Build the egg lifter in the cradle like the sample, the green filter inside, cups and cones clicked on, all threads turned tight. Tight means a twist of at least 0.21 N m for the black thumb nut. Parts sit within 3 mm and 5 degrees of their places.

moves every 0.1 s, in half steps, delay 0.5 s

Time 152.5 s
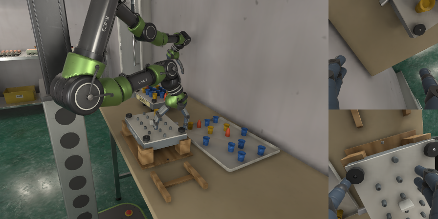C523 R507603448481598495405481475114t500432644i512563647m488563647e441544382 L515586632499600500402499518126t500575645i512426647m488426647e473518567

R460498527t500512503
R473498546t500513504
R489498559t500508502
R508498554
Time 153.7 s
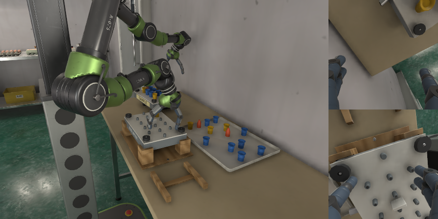C523 R503603452481598495405481475102t500443647i512563647m488563647e448545378 L515586632500600500402500518126t500575645i512426647m488426647e473517567

Rt500501500
Rt500502501
hold
R497500491
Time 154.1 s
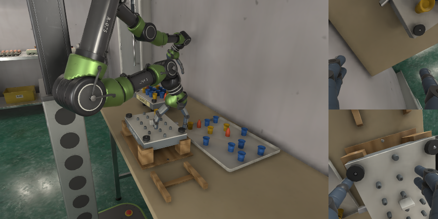C523 R507603450481598495405481475111t500435645i512563647m488563647e445545382 L515586632500600500402499518126t500575645i512426647m488426647e473518567

R498500475
R495500462
R485500457t500501500
R473500460
R461500469t500505501
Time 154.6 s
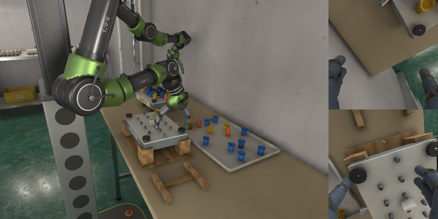C523 R508603450482598495405481475111t500435645i512563647m488563647e445545382 L515586632500600500402499518126t500575645i512426647m488426647e473518567

R454500484t500507502
R451500501t500510503
R456498520t500513504
R466498541t500514504
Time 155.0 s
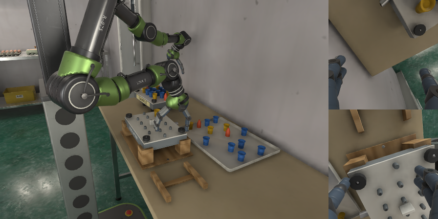C523 R507603445482598495405481475114t500432644i512563647m488563647e439542381 L515586632499600500402499518126t500575645i512426647m488426647e473518567

R482498554t500509502
R502500555
R518500544t500499500
R531500528502498500500t500497499
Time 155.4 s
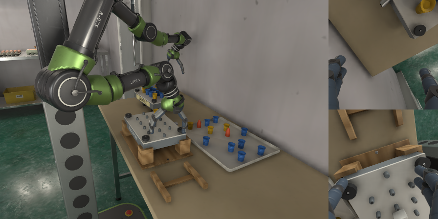C523 R500603441482598495404481478112t500434645i512563647m488563647e441539373 L515586631499600501402499518126t500575645i512426647m488426647e473518567

R537498507t500494499
R541498489t500493498
R537498476t500491498
R527498464t500492498
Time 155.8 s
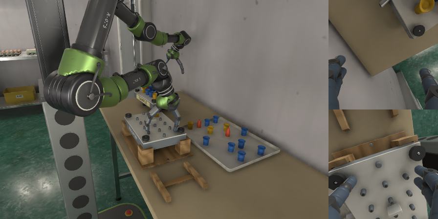C523 R499603450482598495405481476102t500444647i512563647m488563647e449543374 L515586632500600500402500518126t500575645i512426647m488426647e473517567

R514500456t500495499
R506500456
R498500465t500501500
R498500477
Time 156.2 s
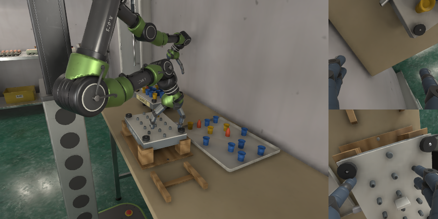C523 R506603451481598496405481475108t500438646i512563647m488563647e446545380 L515586632500600500402500518126t500575645i512426647m488426647e473518567

Rt500503501
Rt500504501
Rt500504501
Rt500504501
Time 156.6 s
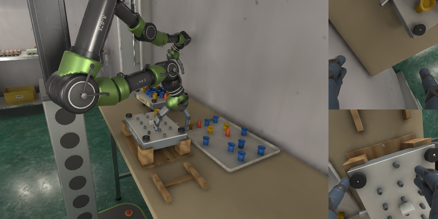C523 R508603445482598496405481475114t500432645i512563647m488563647e439543382 L515586632500600500402499518126t500575645i512426647m488426647e473518567

R494500497
R481498491t500504501
R466498486
R455500490
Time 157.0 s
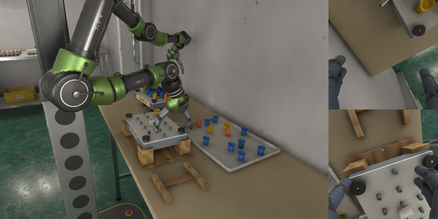C523 R508603443482598496405481475112t500434645i512563647m488563647e438543382 L515586632500600500402499518126t500575645i512426647m488426647e473517567

R451500499500500500500t500506502
R454500516t500507502
R461498534t500508502
R477498549
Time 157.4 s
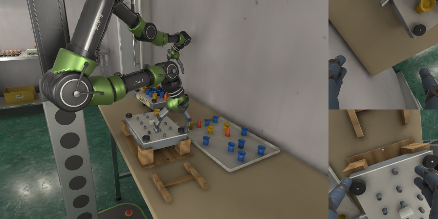C523 R506603443482598495405481475112t500433645i512563647m488563647e437541380 L515586632499600500402499518126t500575645i512426647m488426647e473518567

R495500552
R514500545t500498500
R529500532t500496499
R538498515t500493499
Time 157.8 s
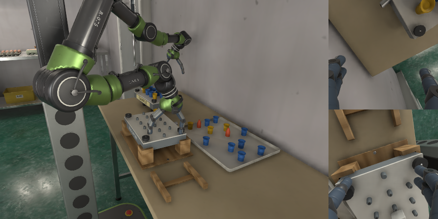C523 R499603443482598495404482477106t500440646i512563647m488563647e442539371 L515586631500600501402499518126t500575645i512426647m488426647e473517567

R541498499t500493498
R538498480t500492498
R534500470t500492498
R526500460
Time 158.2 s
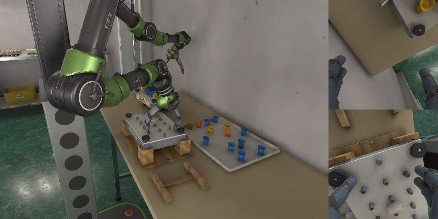C523 R500603451482598495405481476104t500442647i512563647m488563647e449543374 L515586632500600500402500518126t500575645i512426647m488426647e473517567

R515500460
hold
R501498484t500502501
Rt500503501
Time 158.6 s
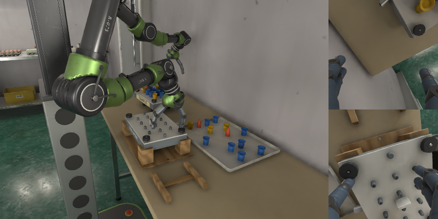C523 R506603450482598496405481475111t500435645i512563647m488563647e445545381 L515586632500600500402500518126t500575645i512426647m488426647e473518567

Rt500503501
Rt500503501
Rt500504500
R497500495
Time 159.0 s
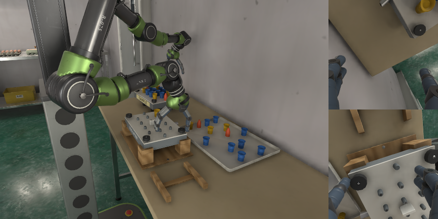C523 R508603445482598496405481475114t500432645i512563647m488563647e440544383 L515586632500600500402499518126t500575645i512426647m488426647e473518567

R493500493
R490500490t500504501
R488500488
R486500487
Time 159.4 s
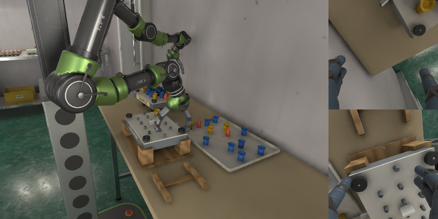C523 R508603445482598495405481475112t500434645i512563647m488563647e440544383 L515586632500600500402499518126t500575645i512426647m488426647e473517567

R486500487
R484500489t500506502
R481500491
R481500492500500502500t500507502
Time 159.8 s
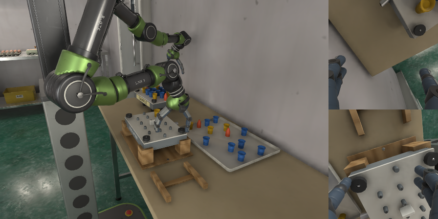C523 R508603444482598495405481475112t500434645i512563647m488563647e439543382 L515586632499600500402499518126t500575645i512426647m488426647e473518567

R480500496t500508502
R480500498
R479500502t500507502
R479500504t500507502
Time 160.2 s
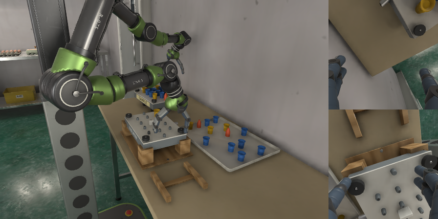C523 R506603442482598495405482476113t500433645i512563647m488563647e437541380 L515586632499600500402499518126t500575645i512426647m488426647e473518567

R481500507t500506501
R482500511
R484498511t500502500
R483498513t500499500
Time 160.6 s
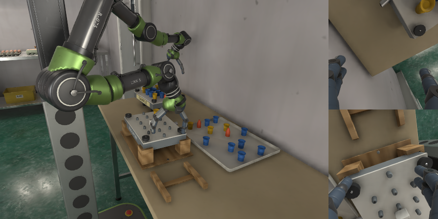C523 R504603442482598495405481477111t500435645i512563647m488563647e438540377 L515586631499600500402499518126t500575645i512426647m488426647e473518567

R487498514t500497499
R489498516t500495499
R491500517t500494499
R493498517t500493499
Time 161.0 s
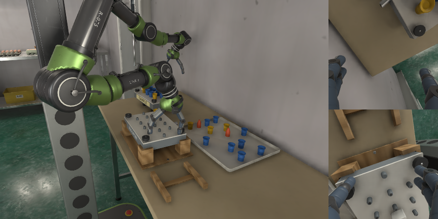C523 R501603442481598495405481477104t500442647i512563647m488563647e440539374 L515586631500600500402499518126t500575645i512426647m488426647e473517567

R495498517t500493498
R497498518t500493498
R499498518t500493498
R503498519
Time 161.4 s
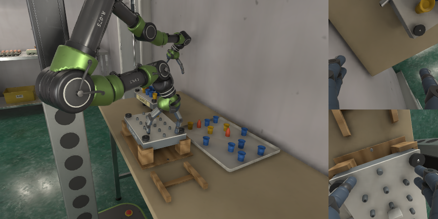C523 R499603444481598495405480477105t500441647i512563647m488563647e443540372 L515586632500600500402499518126t500575645i512426647m488426647e473517567

R505500517t500492498
R509500516
R512500514t500491498
R514500513t500490497
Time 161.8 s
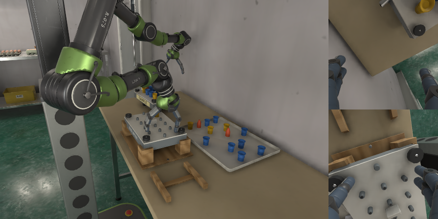C523 R498603446481598495405480476107t500439646i512563647m488563647e446541372 L515586632500600500402499518126t500575645i512426647m488426647e473517567

R515500509
R517500507t500489497
R518498503t500490497
R518498501
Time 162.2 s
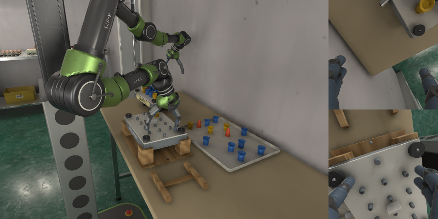C523 R499603449481598495405480476107t500439646i512563647m488563647e448542373 L515586632500600500402500518126t500575645i512426647m488426647e473517567

R516498499
R514500499t500497499
R515500497t500499500
R513500494t500501500
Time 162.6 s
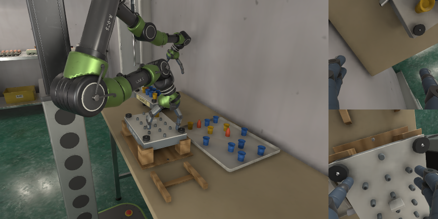C523 R500603451481598495405480475112t500434645i512563647m488563647e449544376 L515586632500600500402500518126t500575645i512426647m488426647e473517567

R514498492t500503501
R512498490t500506502
R512500490
R508500487t500505501
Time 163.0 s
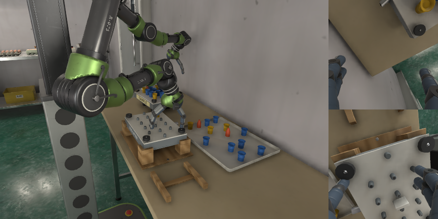C523 R503603451481598495405480475117t500429643i512563647m488563647e448545378 L515586632500600500402499518126t500575645i512426647m488426647e473518567

R507500485
R505500483t500503501
R505500483
R501500482t500503501
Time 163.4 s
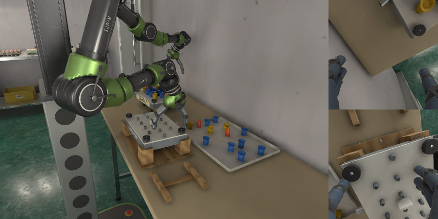C523 R506603450481598495405481476113t500433645i512563647m488563647e446545380 L515586632499600500402499518126t500575645i512426647m488426647e473518567

R499500482t500504501
R497500481
R493500481t500505501
R491500480
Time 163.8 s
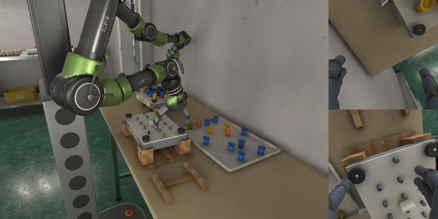C523 R507603449481598495405481475111t500434645i512563647m488563647e443545382 L515586632500600500402499518126t500575645i512426647m488426647e473518567

R489500482t500506501
R487500481t500507502
R484500485t500508502
R482500485t500510502
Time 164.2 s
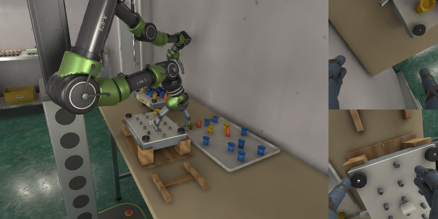C523 R508603446481598495405481475112t500433645i512563647m488563647e441544382 L515586632499600500402499518126t500575645i512426647m488426647e473518567

R482500487
R480500488t500512503
R477500492t500514503
R474500495t500515504
